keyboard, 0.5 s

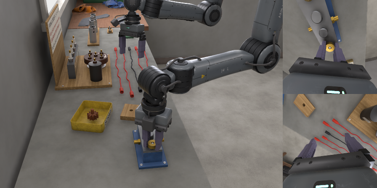R -39 435 1103, -3 99 -15, -78 7 62, 94. L 36 540 638, 0 100 0, 92 0 -40, 27. Base. Camera 1465, 0 50 87, 100 0 0

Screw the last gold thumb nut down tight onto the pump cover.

L> e60 x9
